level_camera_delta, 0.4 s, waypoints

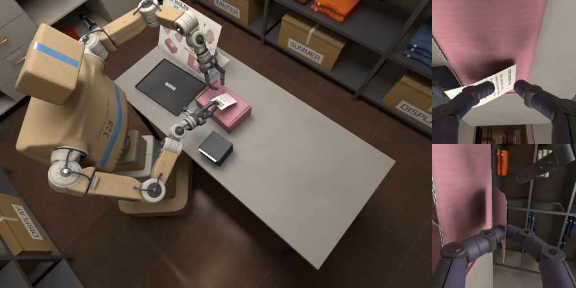R -88 989 635, 70 23 68, 16 -97 16, 0, tips 0 -5 145, 0 6 146. L -74 973 736, 35 86 -37, 72 1 69, 22, tips 0 20 146, 0 -19 146. Base. Camera 1125, -8 91 40, 100 9 0

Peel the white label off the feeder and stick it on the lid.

R504528502485500515500t500519489i500472483 L530510470500500500499t500500499i500500500 B500500500
